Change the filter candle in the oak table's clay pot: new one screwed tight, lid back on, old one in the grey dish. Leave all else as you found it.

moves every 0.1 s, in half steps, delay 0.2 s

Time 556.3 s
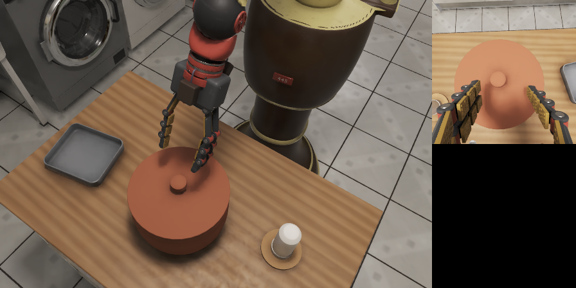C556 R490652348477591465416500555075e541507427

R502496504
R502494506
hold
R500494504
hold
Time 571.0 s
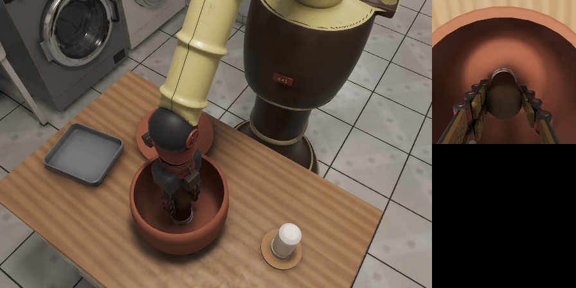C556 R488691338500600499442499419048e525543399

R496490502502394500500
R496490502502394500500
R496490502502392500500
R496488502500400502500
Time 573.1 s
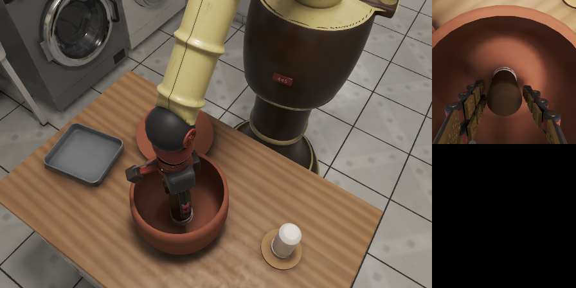C556 R487689339500600500529500404062e525543400

R500496502500616500500
R500496502500616500500
R500498502500614500500
R500498502500614500500
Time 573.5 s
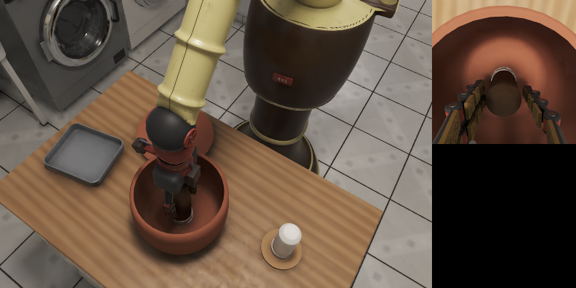C556 R487690338500600500449500414062e525543400

R502498502502614500500
R502496502502616500500
R500498502500616500500
R500498502500614502500
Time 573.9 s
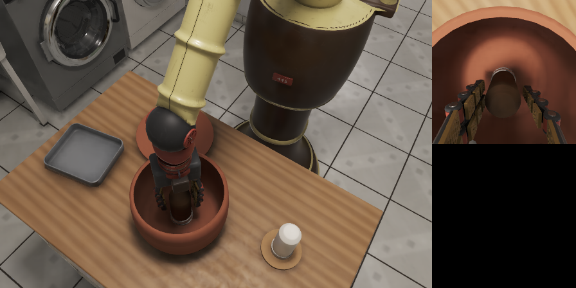C556 R487690338500600500402500480062e525543400

R500498504500614502500
R502496502500614500500
R502496502500616500500
R500496502500616500500
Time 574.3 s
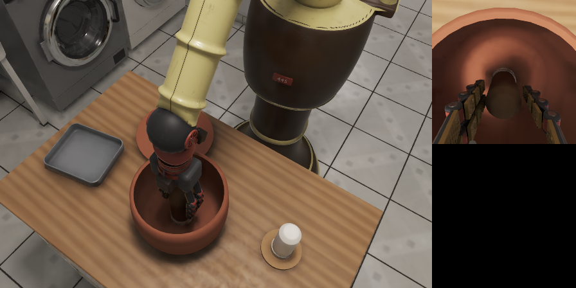C556 R487690338499600500420500560062e525543400

R500498502500614500500
R500498504500614500500
R500498504500614500500
R502496502500616500500
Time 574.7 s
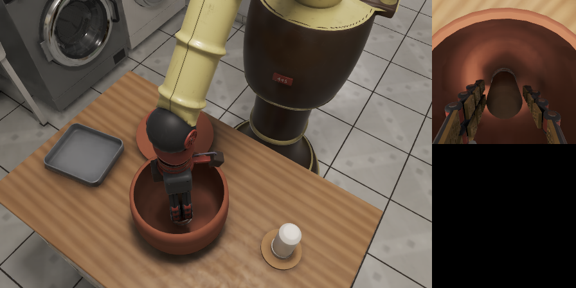C556 R487690338500600500490500600062e525543400

R502496502500616500500
R500496502500614502500
R500498502500614502500
R500496500500614500500
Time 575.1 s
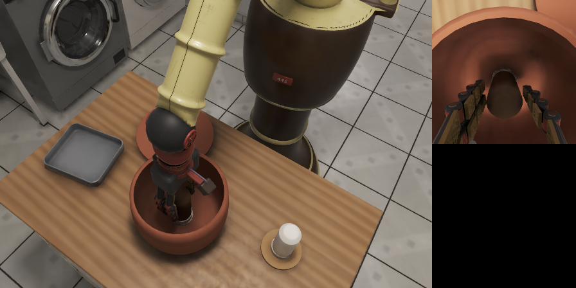C556 R487690339500600500568500574062e525544400

R500496500500614500500
R500496502500608500500
R502498504500570500500
hold
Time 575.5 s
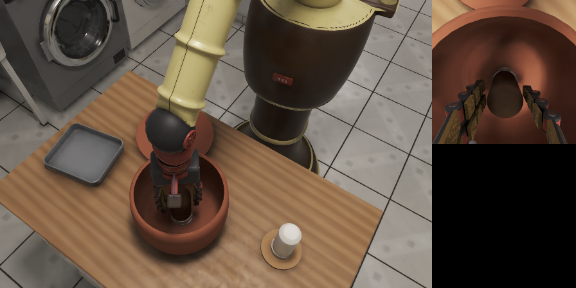C556 R487690338500600500600500500062e525544400

hold
R500496502500498500460
R500496502500500500460
R500496502500500500460
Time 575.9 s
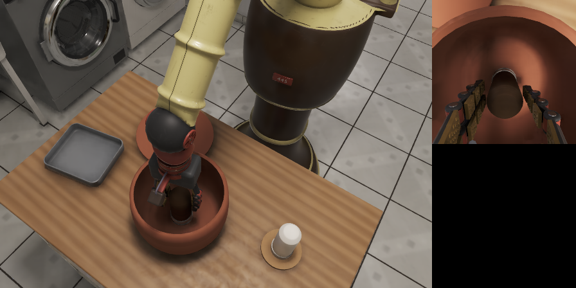C556 R487690339500600500595500469062e525544400

hold
R502498502500500500460
R502498502500500500460
R498498502500500502490
